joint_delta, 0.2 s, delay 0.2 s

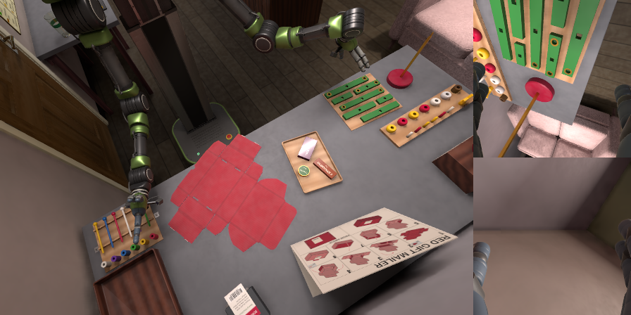R joints 18 12 78 3 8 -25, 718 -397 1079, 71 1 70, -61 50 61, 126, tips 0 -75 146, 12 74 147, -12 74 147. L joints 41 37 78 -30 -115 -47, 531 685 975, 33 34 -88, -94 6 -33, 126, tips 0 75 145, 12 -74 147, -12 -74 147. Torso joints 620. Base. Camera 1036 -100 1813, -41 11 -91, 49 86 -11

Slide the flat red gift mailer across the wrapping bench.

R466612405507130513500t500500500i500500500m500500500 L500500501500500500500 B500500500
